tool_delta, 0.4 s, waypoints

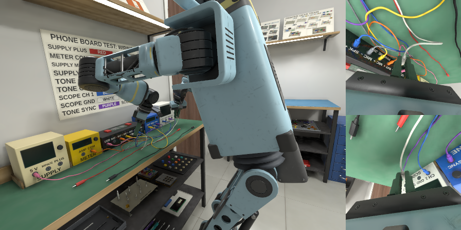R 10 261 1141, -15 90 41, -93 1 -37, 10. L -209 261 806, -42 90 -3, 6 0 -100, 11. Base. Camera 1143, -1 22 98, 100 6 0

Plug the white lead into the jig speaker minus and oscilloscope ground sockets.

R465514520476499450490 L532384487525500552489 B500500500
